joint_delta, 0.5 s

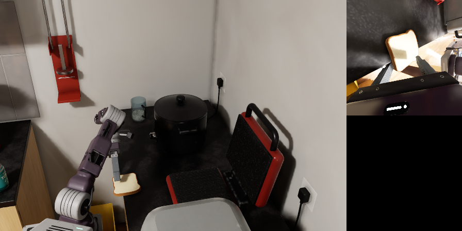R joints -57 65 41 79 -33 97 106, 255 303 927, 0 -71 -71, 0 -71 71, 73. Camera 234 -841 1936, 19 83 -53, 98 -22 0

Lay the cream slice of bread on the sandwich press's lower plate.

R501499499502501498499460
